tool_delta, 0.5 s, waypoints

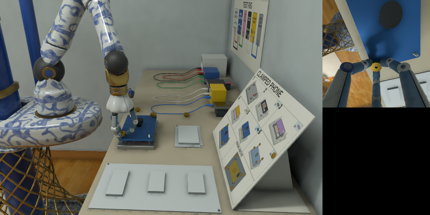R -143 447 849, 1 100 1, 65 0 -76, 20, tips 0 -18 146, 15 9 146, -16 10 146. Base. Camera 505, 0 38 92, 100 1 0

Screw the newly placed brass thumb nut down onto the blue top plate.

R500499500499500635485t500506497i491494495m508494496 B500500500
